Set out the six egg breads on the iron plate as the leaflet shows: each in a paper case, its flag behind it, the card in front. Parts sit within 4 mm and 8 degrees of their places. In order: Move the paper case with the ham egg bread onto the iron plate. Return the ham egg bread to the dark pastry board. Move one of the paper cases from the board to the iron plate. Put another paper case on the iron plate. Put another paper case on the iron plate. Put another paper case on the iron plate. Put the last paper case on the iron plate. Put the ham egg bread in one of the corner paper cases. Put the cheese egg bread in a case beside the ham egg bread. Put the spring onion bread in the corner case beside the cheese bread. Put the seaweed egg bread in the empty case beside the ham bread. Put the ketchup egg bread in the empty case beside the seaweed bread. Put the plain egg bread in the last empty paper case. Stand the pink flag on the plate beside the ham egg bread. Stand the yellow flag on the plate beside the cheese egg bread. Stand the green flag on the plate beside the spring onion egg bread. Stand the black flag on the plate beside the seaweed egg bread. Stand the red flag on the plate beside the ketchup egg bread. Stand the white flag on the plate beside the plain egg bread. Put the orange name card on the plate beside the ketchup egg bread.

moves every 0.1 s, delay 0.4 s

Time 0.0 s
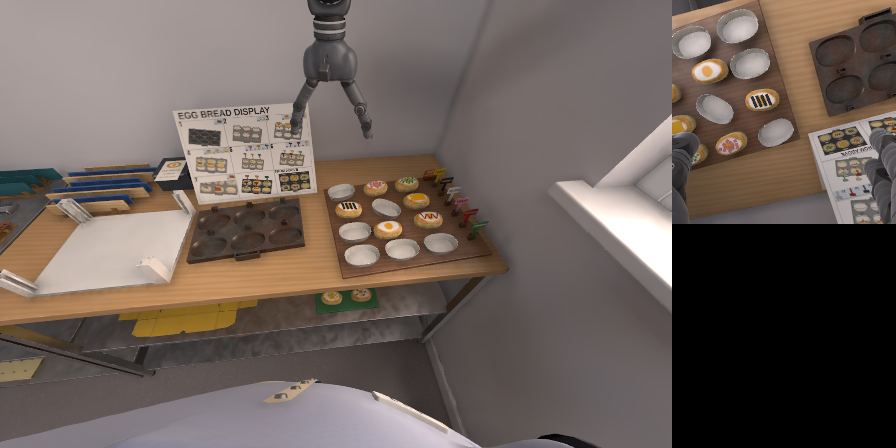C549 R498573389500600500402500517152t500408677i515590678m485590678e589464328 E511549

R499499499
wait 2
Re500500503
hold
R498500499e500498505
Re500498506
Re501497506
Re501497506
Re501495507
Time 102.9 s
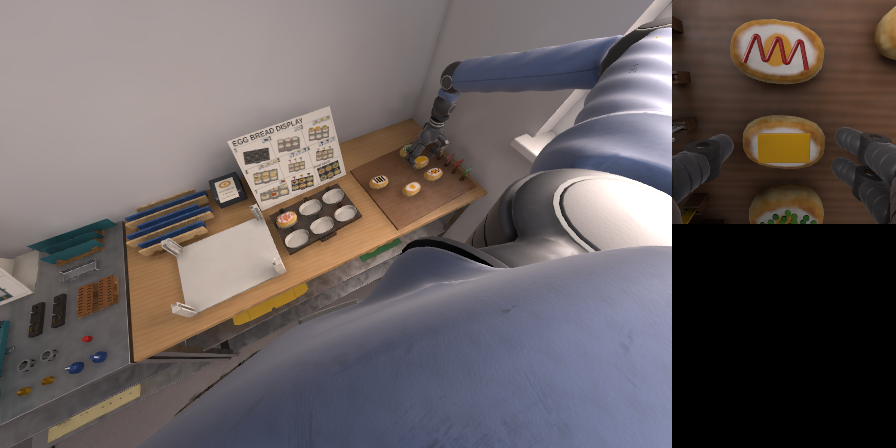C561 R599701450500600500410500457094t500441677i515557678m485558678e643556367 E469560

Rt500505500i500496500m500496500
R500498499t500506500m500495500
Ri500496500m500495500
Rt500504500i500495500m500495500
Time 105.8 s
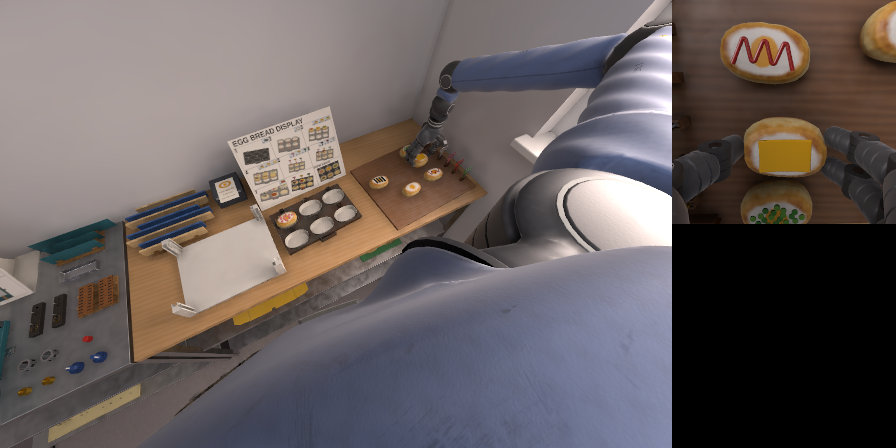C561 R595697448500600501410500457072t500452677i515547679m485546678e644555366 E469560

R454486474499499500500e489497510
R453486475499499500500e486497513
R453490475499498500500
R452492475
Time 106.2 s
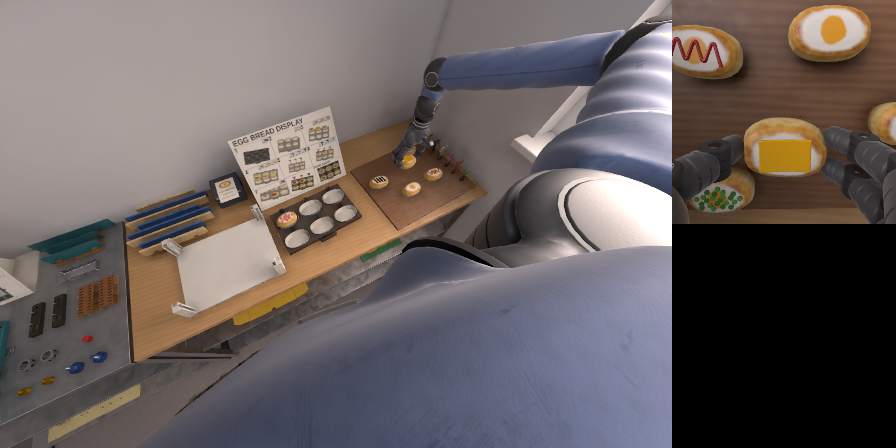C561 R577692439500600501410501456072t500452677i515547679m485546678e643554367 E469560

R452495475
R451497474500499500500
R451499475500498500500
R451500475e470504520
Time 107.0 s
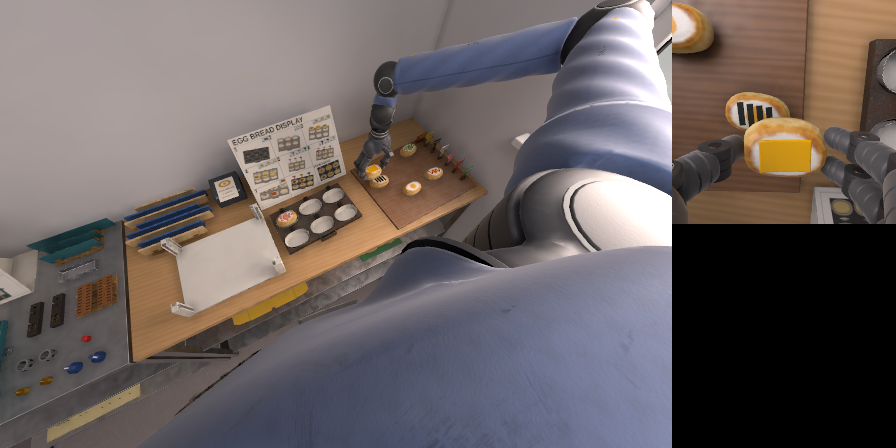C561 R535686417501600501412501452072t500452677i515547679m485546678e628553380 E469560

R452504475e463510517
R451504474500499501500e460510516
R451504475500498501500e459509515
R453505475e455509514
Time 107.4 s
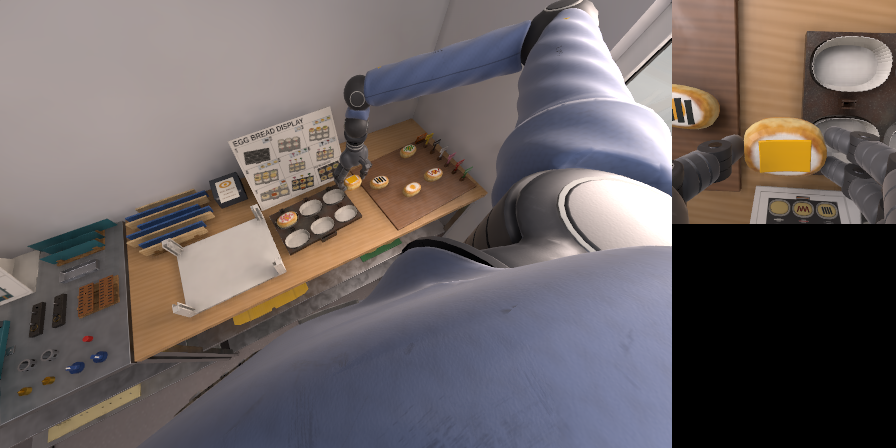C561 R515689406501600500413501450072t500452677i515547679m485546678e612556389 E469560

R453505475
R456503477500499500500
R466502481
R477501487500499501500
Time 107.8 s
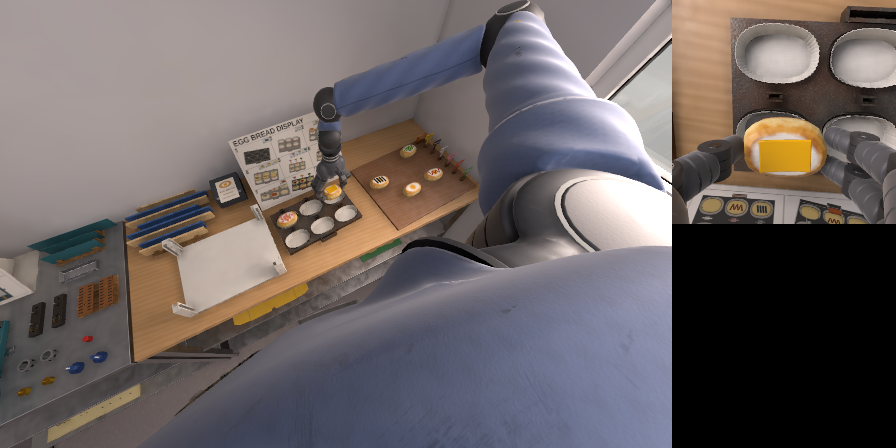C561 R494692396500600500414500449072t500452677i515547679m485546678e594560396 E469560

R489500493
R497499497
hold
hold
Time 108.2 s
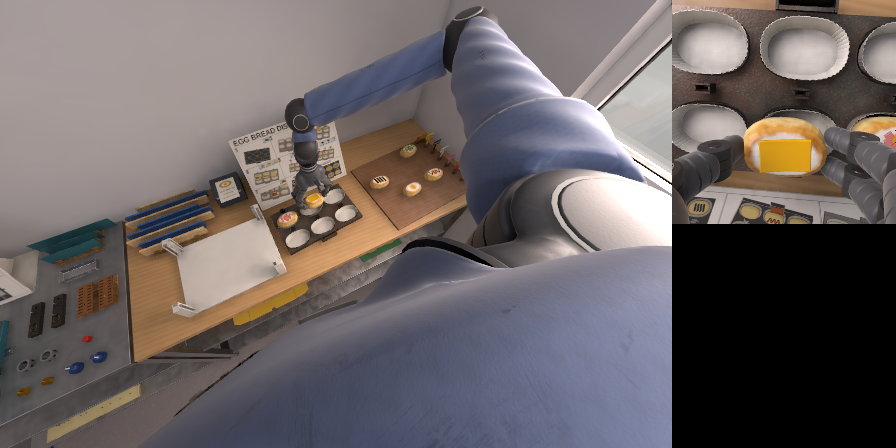C561 R477694387501600500414501448072t500452677i515547679m485546678e576564401 E469560

hold
hold
hold
hold
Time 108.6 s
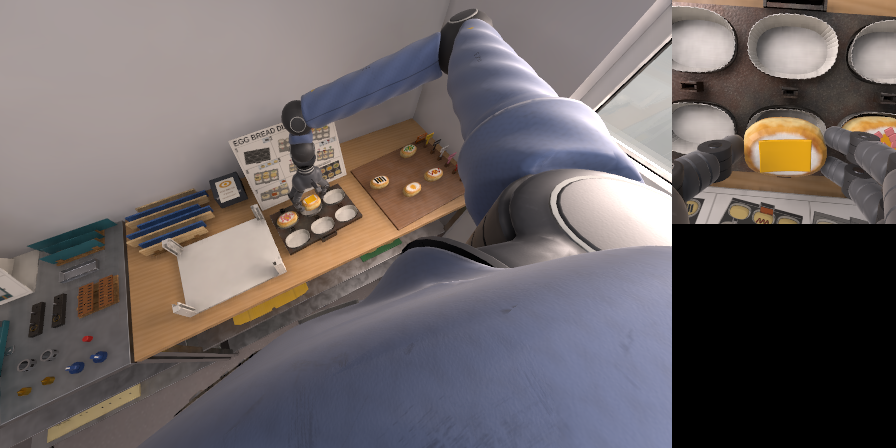C561 R475694386500600500415500448072t500452677i515547679m485546678e573565401 E469560

hold
R498506499
R497514500
R497515500e493506500
R498512499t500501500e495504500
R500506498t500499500i500501500m500501500e499505499
Rt500495500i500505500m500505500e502503499
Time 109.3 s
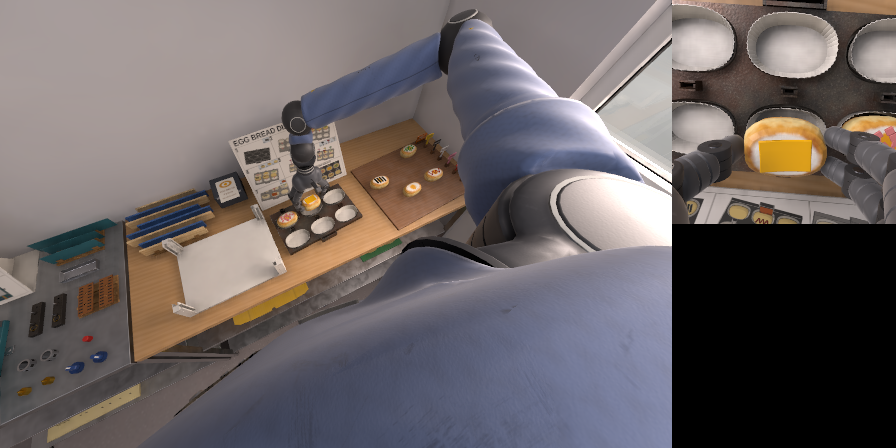C561 R475696386500600500415500448072t500452677i515547679m485546678e573565401 E469560

Rt500492500i500507500m500508500
Rt500493499i500506499
Ri500504499
hold
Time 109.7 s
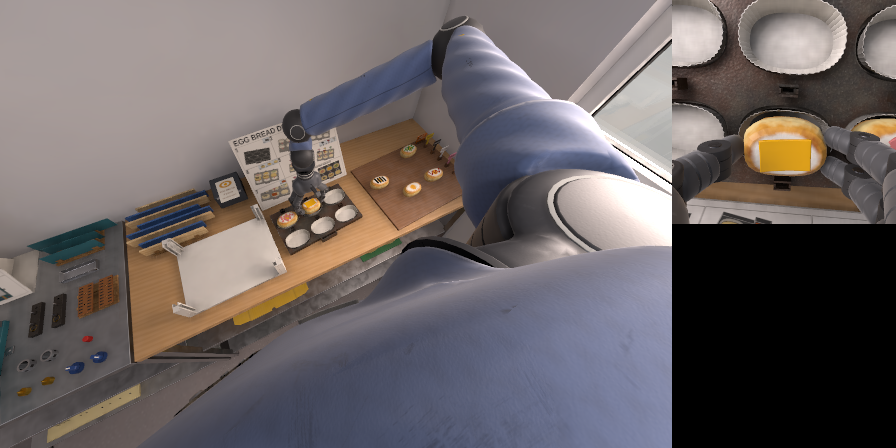C561 R475702386500600500415500448072t500452677i515547679m485546678e571568401 E469560

hold
hold
Rt500501500
hold
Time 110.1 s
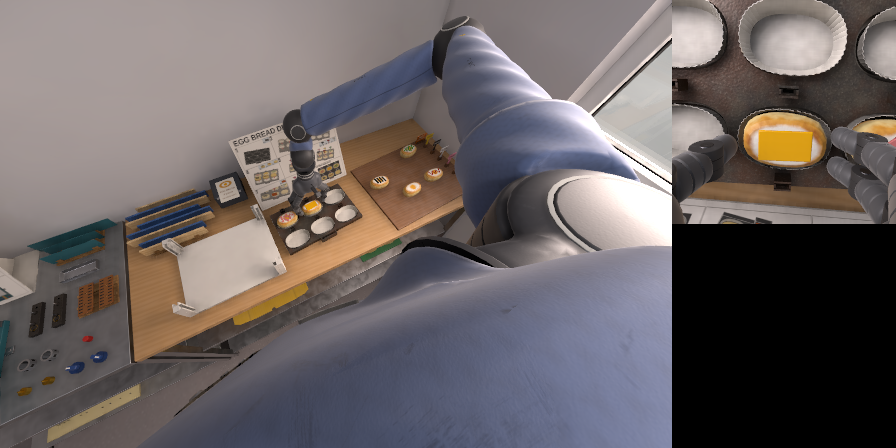C561 R475702386500600500415500448087t500444676i515554678m485554678e571568401 E469560

R500491499
R501483499t500498500i500502500m500503500
R505482503500499499500t500496500i500503500m500504500
R512486507
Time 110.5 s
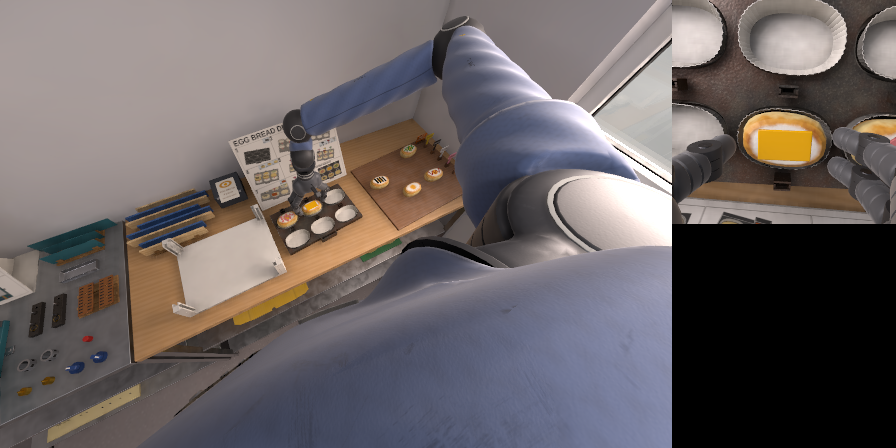C561 R475702386500600500415500448088t500443676i515555678m485554678e571568401 E469560

R523489515
R534491522
R541493527e543492490
R543495529e541492489
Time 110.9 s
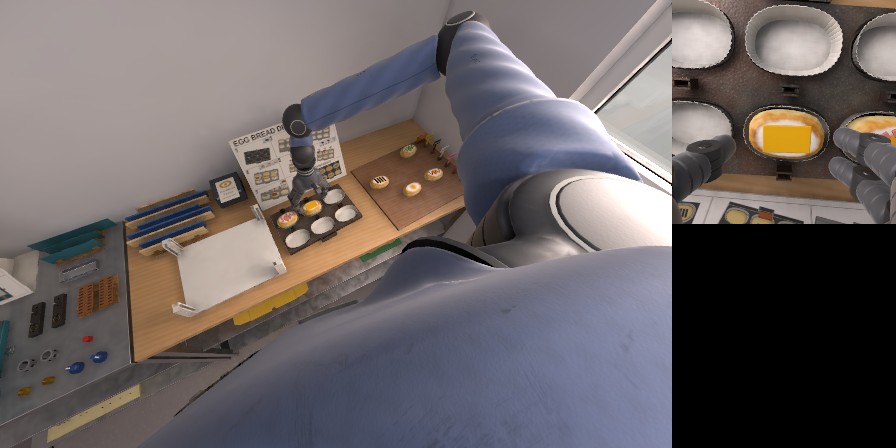C561 R476697387500600500415500447091t500442676i515556678m485556678e573565401 E469560

R543496530500499500500e540491488
R544497530e538493487
R544496530e536495486
R544496530e533496486
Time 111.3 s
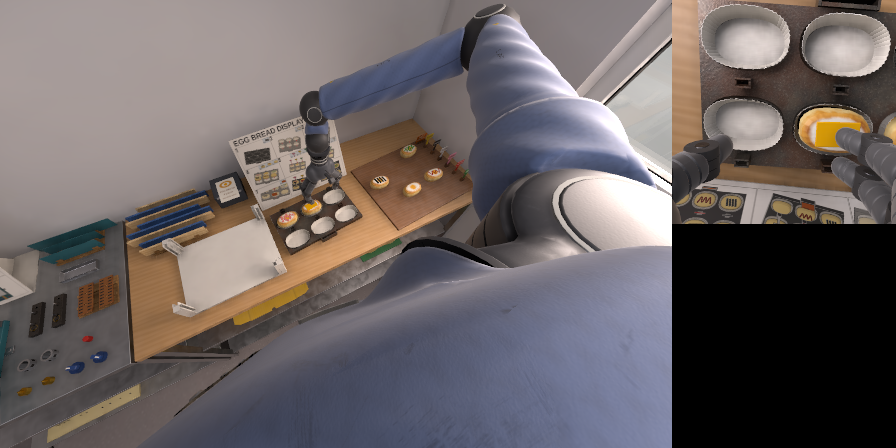C561 R489693397500600500415500447095t500440676i515557678m485558678e587562399 E469560

R545496531501499500500e533495485
R545497530e528497486
R544497530e525495487
R544497530
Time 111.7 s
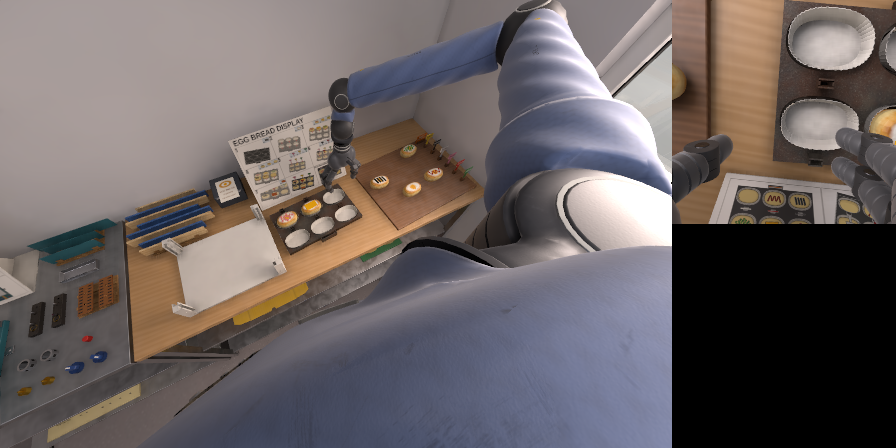C561 R508692411500600500416500446095t500440676i515557678m485558678e604558393 E469560

R543497529
R544496530500499500500
R544498530
R544499530e510499494
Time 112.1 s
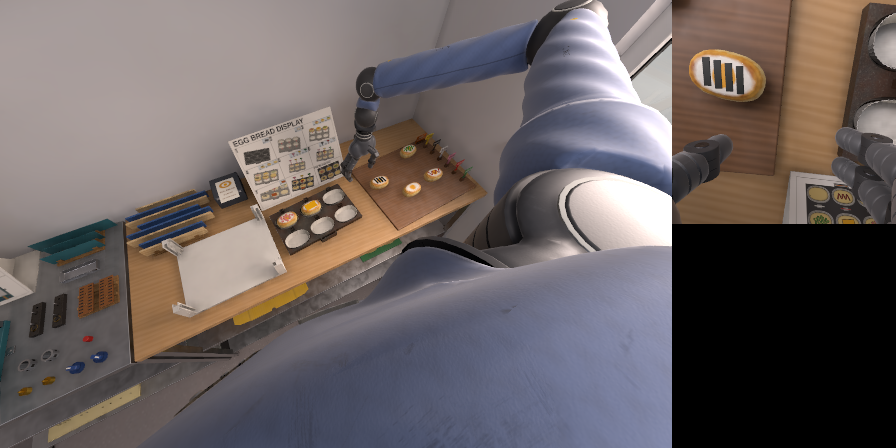C561 R528692425500600500416500445095t500440676i515557678m485558678e617555387 E469560

R545500530501500499500e508497494
R543499530e506499495
R544500530501499499500e503500497
R543500530e501503498
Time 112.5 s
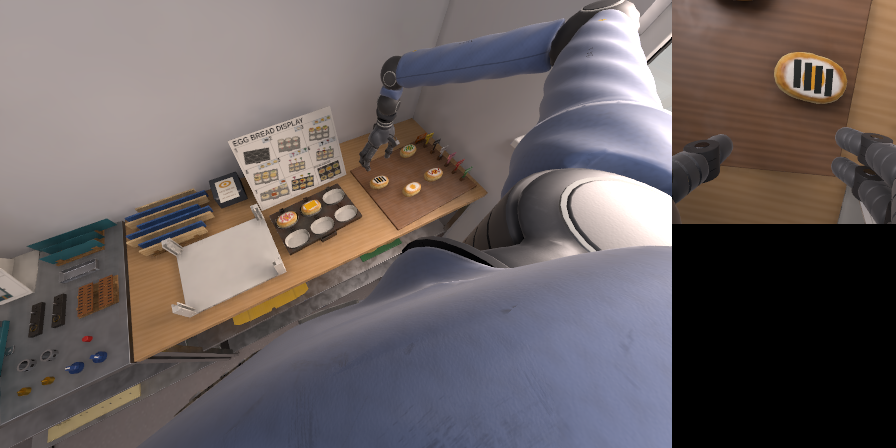C561 R547691439499600499417499444095t500440676i515557678m485558678e625554381 E469560

R543498530e498503501
R541499527501500500500e496504504
R533499522e495503503
R523498515
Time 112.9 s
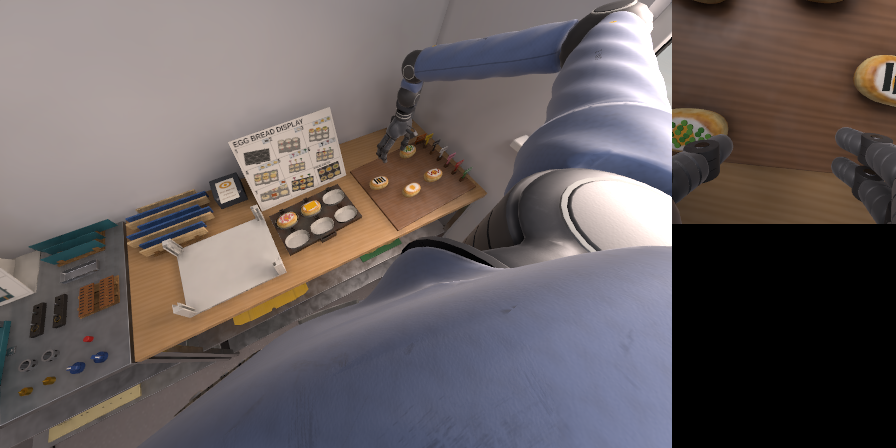C561 R567692453500600499418500443095t500440676i515558678m485558678e629554379 E469560

R512498508
R504498501
hold
hold
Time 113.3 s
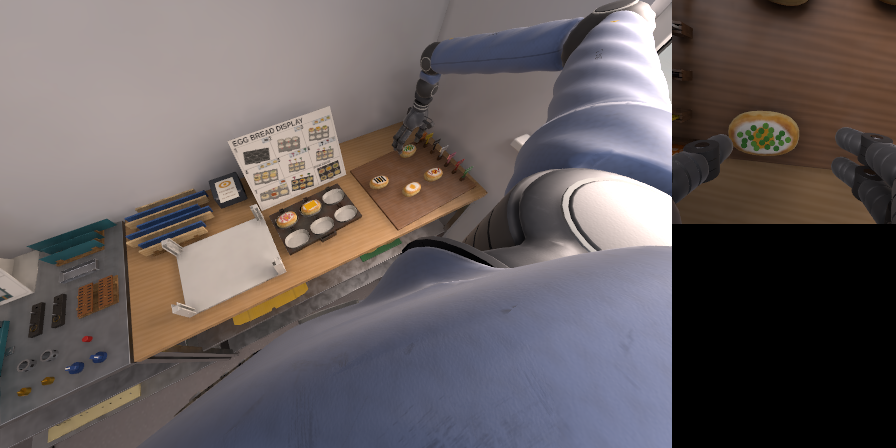C561 R585692466499600499418499443095t500440676i515558678m485558678e629554379 E469560

R500506499
R500515499
R499519499
R500519499
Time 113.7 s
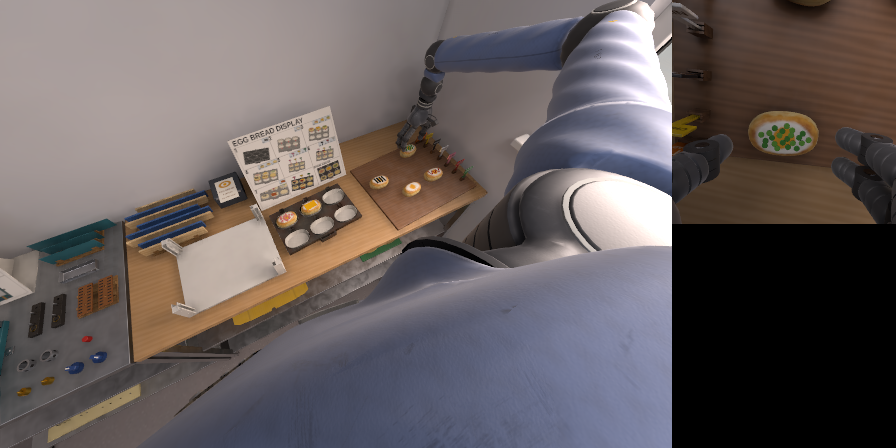C561 R588692468500600500418500443095t500440676i515558678m485558678e628554379 E469560

R500515499
R500511498
hold
hold
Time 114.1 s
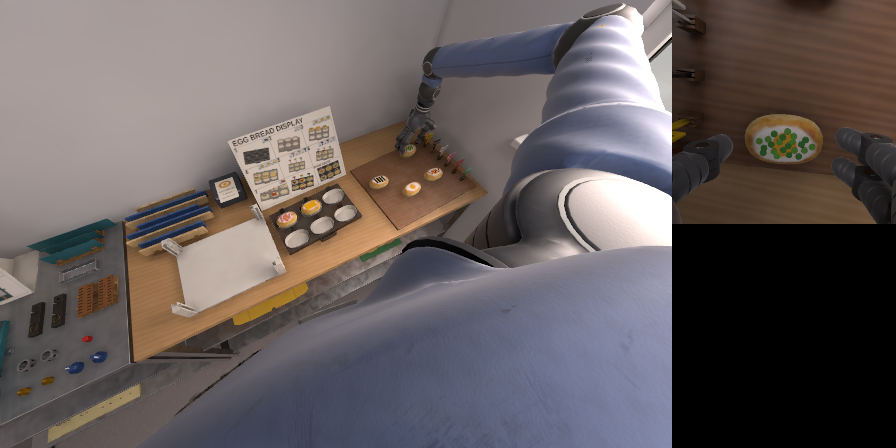C561 R588698468500600500418500443095t500440676i515558678m485558678e626557380 E469560

R500498498
Rt500506500i500495500m500496500
Rm500490500
Ri500495500m500495500
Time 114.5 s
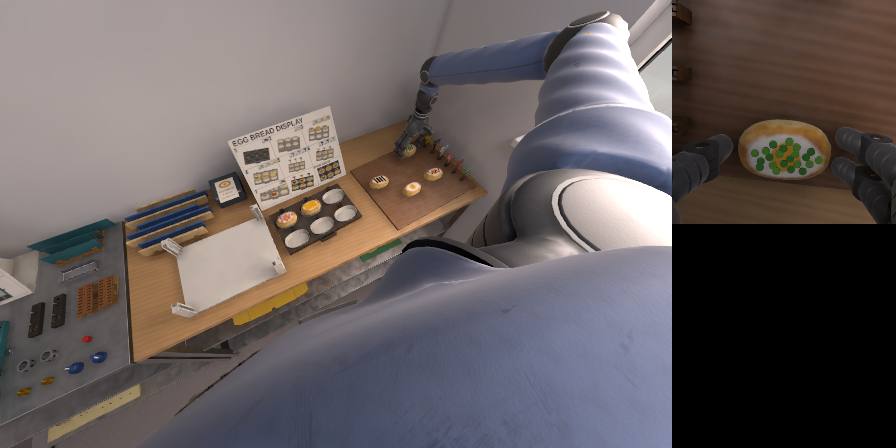C561 R588704468500600500418500443095t500440676i515558678m485558678e625559381 E469560

Rt500505500i500495500m500495500
Rt500505500i500495500m500497500
Rt500502500i500498500m500498500
Rt500505500i500496500m500495499
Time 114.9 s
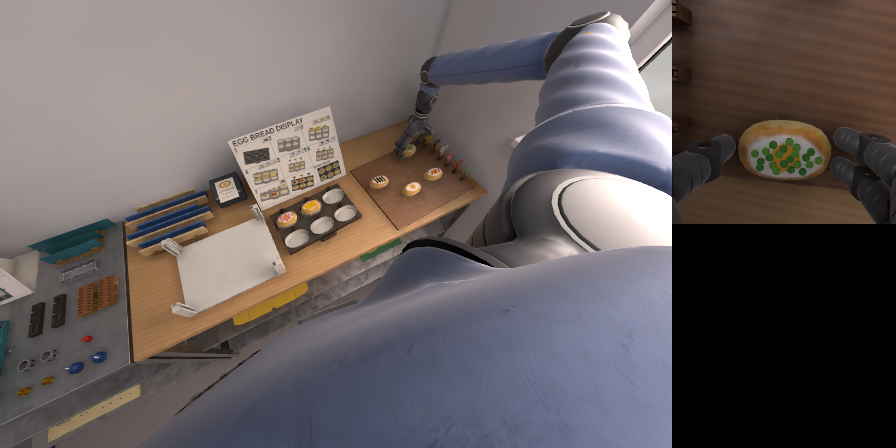C561 R588704469500600500418500443088t500444676i515554678m485554678e625559381 E469560

Rt500505500i500496500m500495499
Rm500495500
Rt500505500i500496500m500495500
Rt500503500
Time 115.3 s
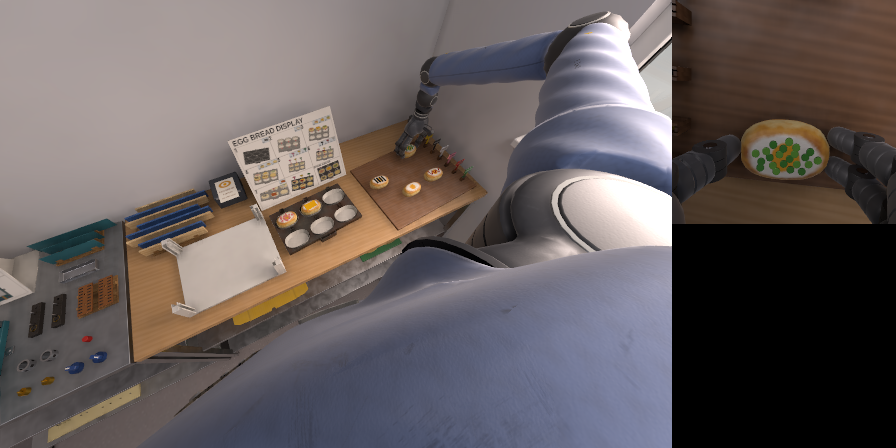C561 R588704469500600500418500443079t500448676i515550678m485550678e625559381 E469560

Rm500497500
hold
Rt500501500
R499496498i500499500
R498488497
R495481495t500501500
R489481491m500499500
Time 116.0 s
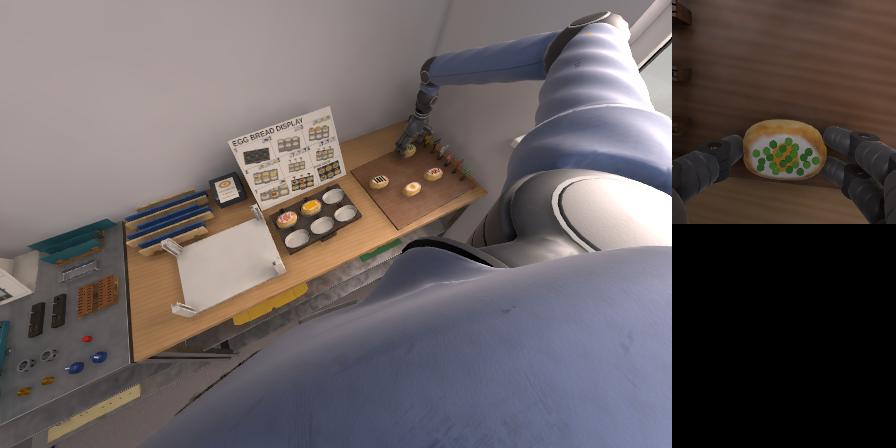C561 R588704469500600500418500443071t500452677i515546678m485546678e625559381 E469560

R481485485
R472488479t500501500e499495501
R465490474
R461491470500501500500
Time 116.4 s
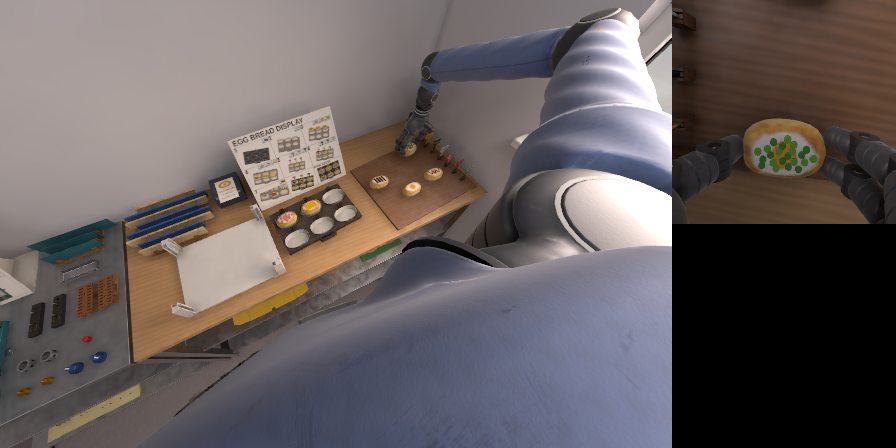C561 R587699467500600501418500443071t500452677i515546678m485545678e627557380 E469560

R459492468
R459492468499501500500
R457493467e490498507
R458495467
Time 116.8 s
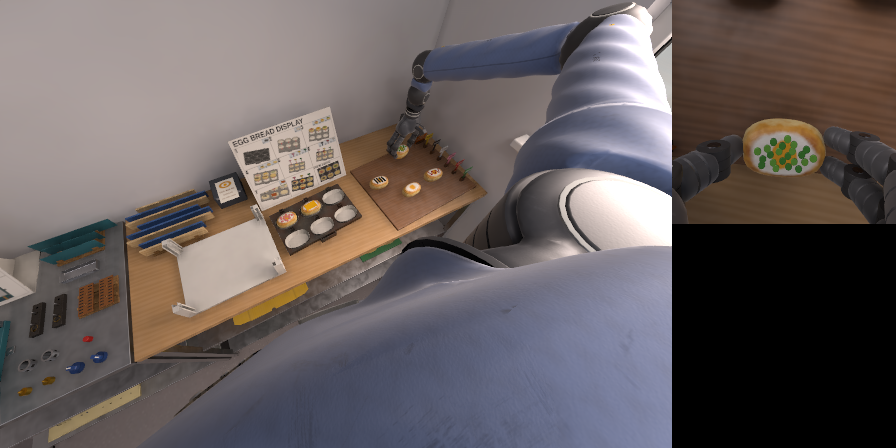C561 R573695458500600501418501443072t500452677i515546678m485546678e629555379 E469560

R457496468
R457498468
R458497468499501500500
R458497467e482503511
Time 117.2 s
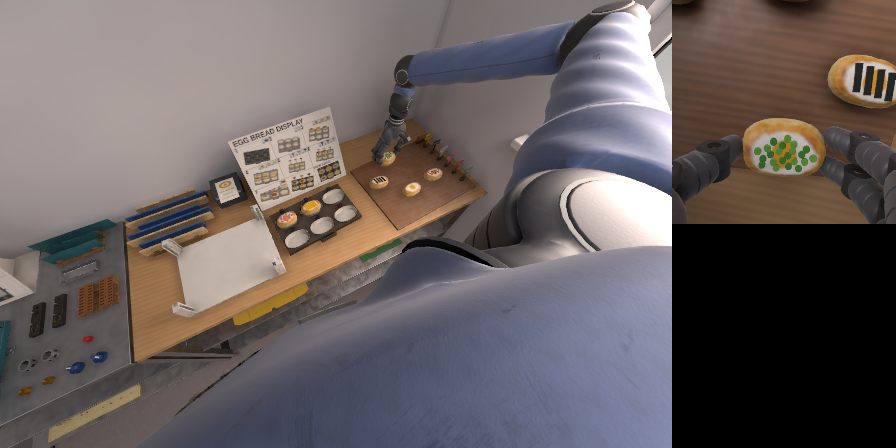C561 R555693444501600501417501445072t500451677i515546678m485546678e628555379 E469560

R457497468e480502512
R457497468e479504512
R458498467500501500500e476504513
R458500468e474506513
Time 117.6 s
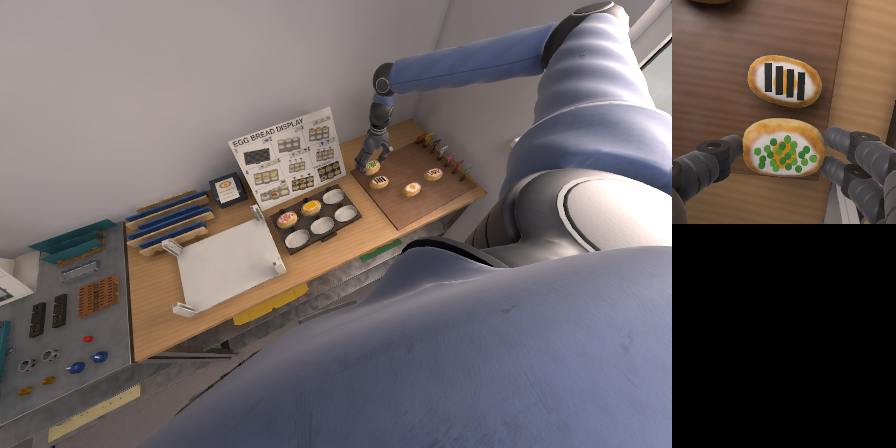C561 R537692430501600500416501445072t500451677i515546678m485546678e623556383 E469560

R458502468e473506513
R459504469e470508513
R462504471e470508512
R470503476499501500500
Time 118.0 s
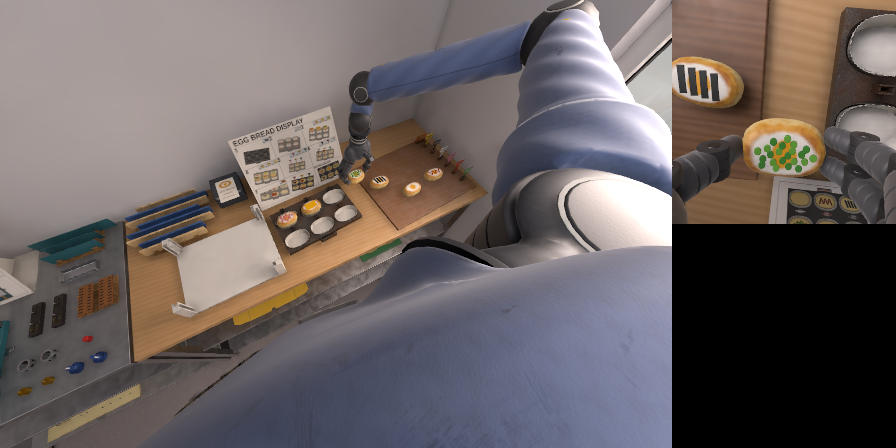C561 R519692416501600501416501446072t500451677i515546678m485546678e613556389 E469560

R480501484
R490500491500500501500
hold
hold
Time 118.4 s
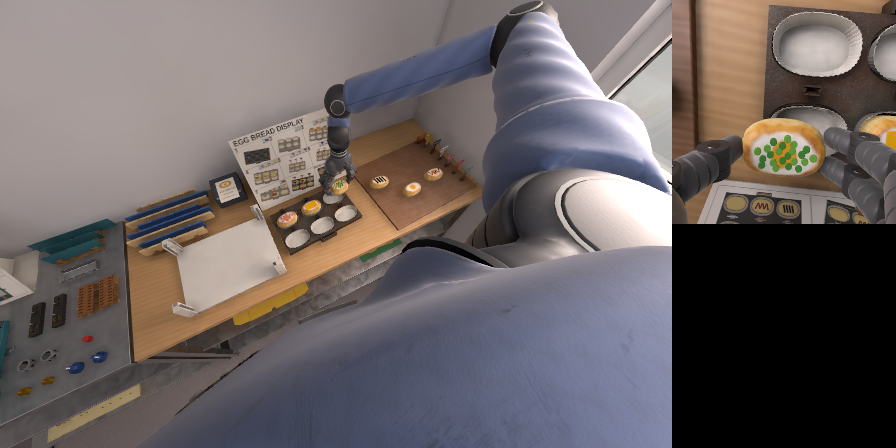C561 R502694403501600500416501446072t500451677i515546678m485546678e599559395 E469560

hold
R499498499
hold
R499505499
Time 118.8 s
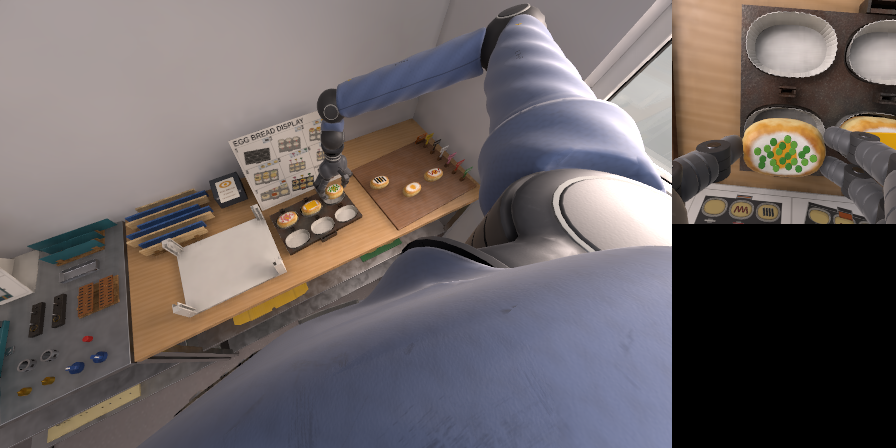C561 R498695400500600500415500447072t500451677i515546678m485546678e595561396 E469560

R499513499
R500516499
R500513499
R500507498t500499500i500501500m500501500
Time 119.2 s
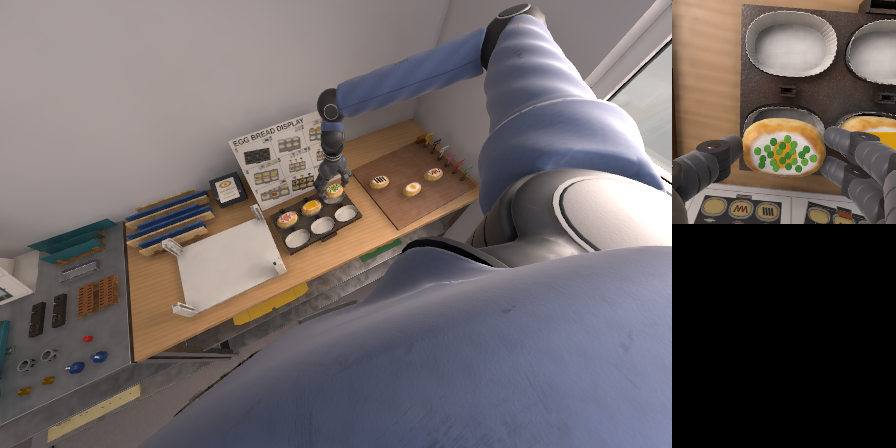C561 R498695401500600500415500447072t500451677i515546678m485546678e595561396 E469560

Rt500496500i500505500m500505500
Rt500493500i500508500m500508500
Ri500507500m500507500
Rt500496500m500505500
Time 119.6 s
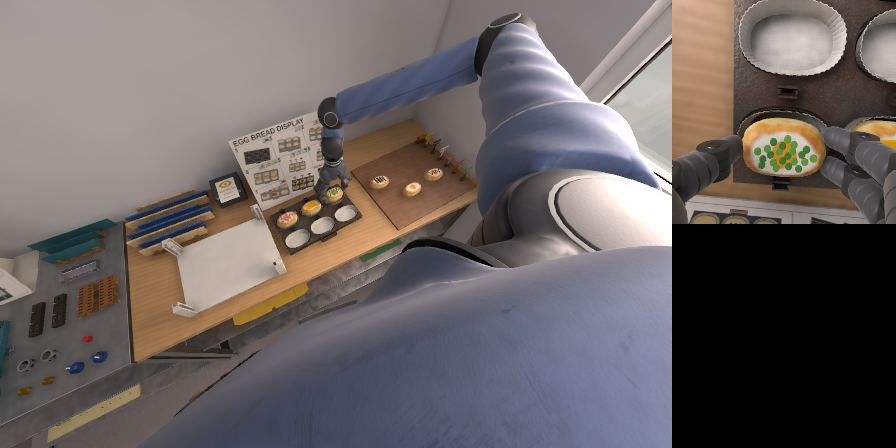C561 R498702401500600500415500447072t500451677i515546678m485546678e594565396 E469560

hold
Rm500501500
hold
hold
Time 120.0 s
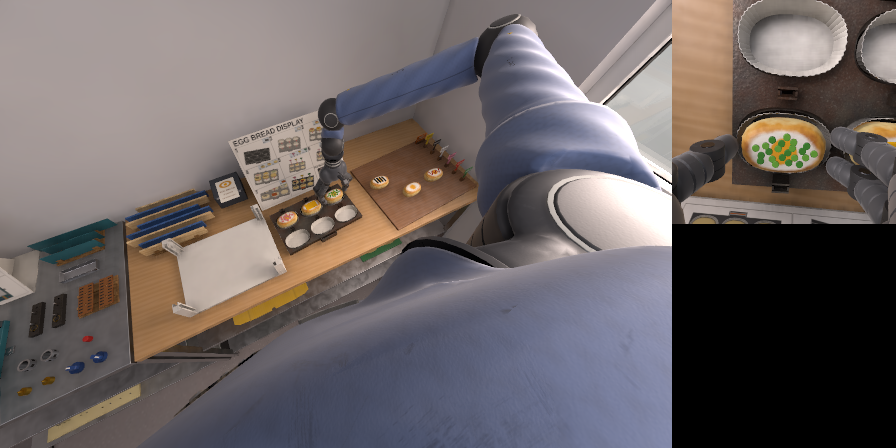C561 R498702401500600500415500447086t500445677i515554678m485553678e594565396 E469560

hold
R500490499
R501481500t500497500i500504500m500504500
R507482501e510488498
R516486504500501500500i500503500m500503500
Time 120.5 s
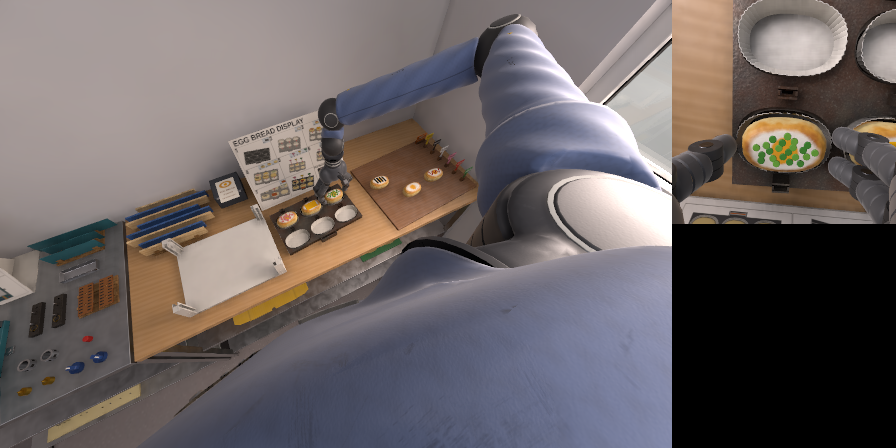C561 R498702401500600500415500447088t500444677i515554678m485554678e594565396 E469560

R528489509500503500500
R539489513500504500500
R546491515500504500500
R549493516500504500500e538493481
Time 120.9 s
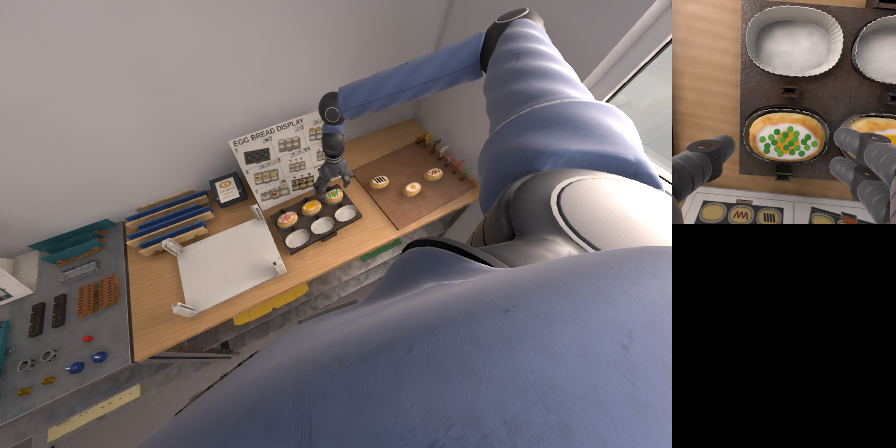C561 R500697401500600500415500447093t500442677i515557678m485557678e596562395 E469560

R550496517500505499500e538493480
R550497517500505499500e536496479
R548499517500504500500e533497479
R546499516500504500500e528497481
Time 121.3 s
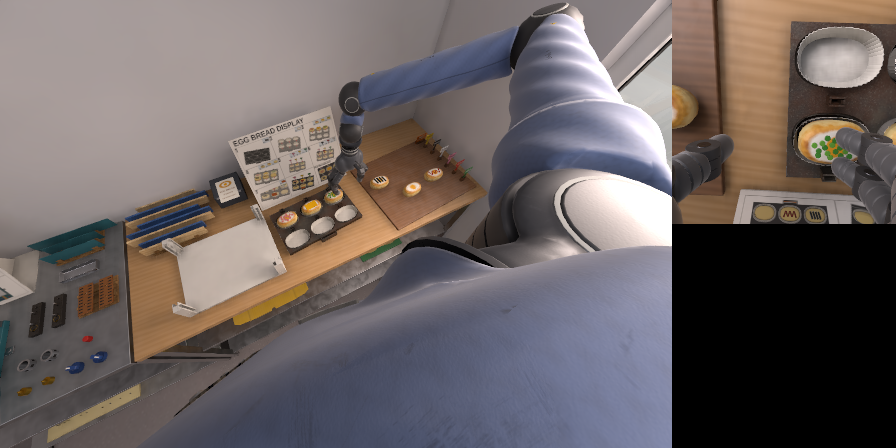C561 R515693407500600500413500451094t500441677i515558678m485558678e611559389 E469560

R536499511500504499500
R524499507
R511499504
R503499501501501500500
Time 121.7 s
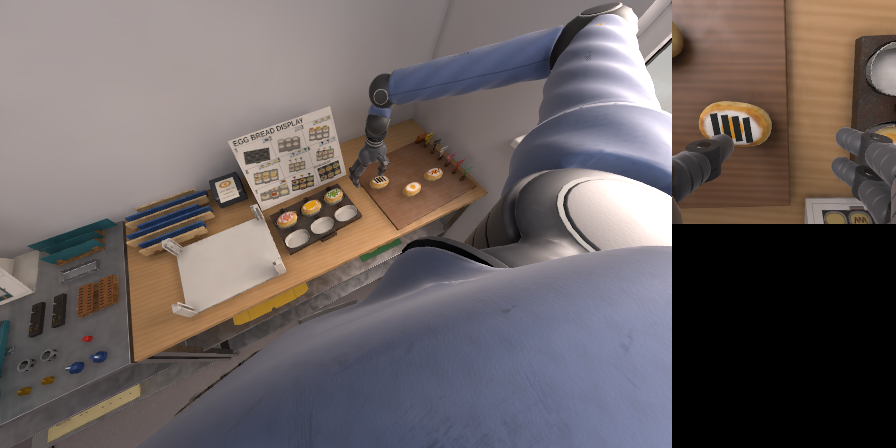C561 R537692416500600500410500457094t500441677i515558678m485558678e627556380 E469560

hold
R500498498
R500499498
R499506498
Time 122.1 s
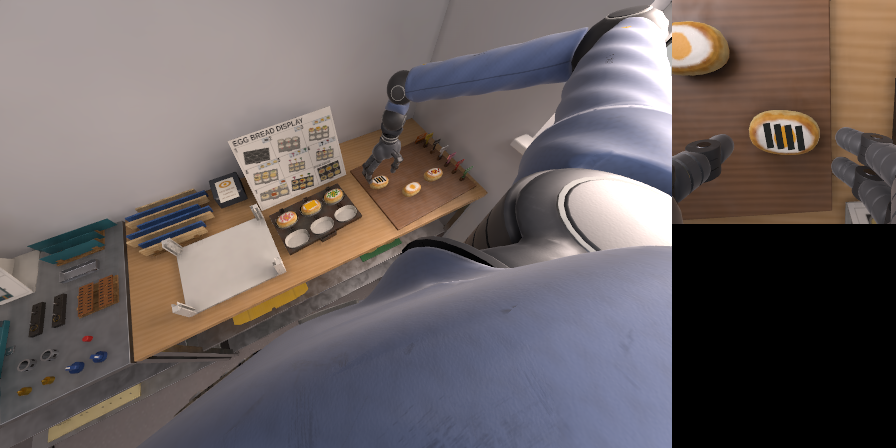C561 R548692420500600500408500461094t500441677i515558678m485558678e633555376 E469560

R499514498500501500500
R499518498
R500520497500501500500
R499516498
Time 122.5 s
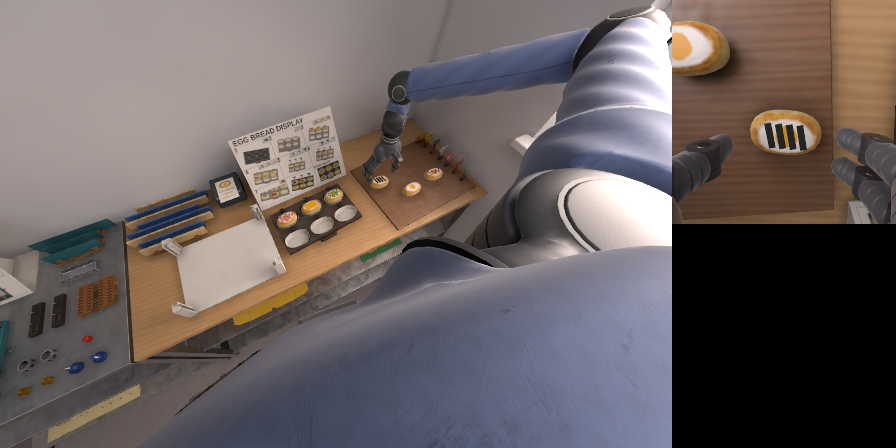C561 R549692420500600500408500461094t500441677i515558678m485558678e634555375 E469560

R500511498
hold
R499500498
hold
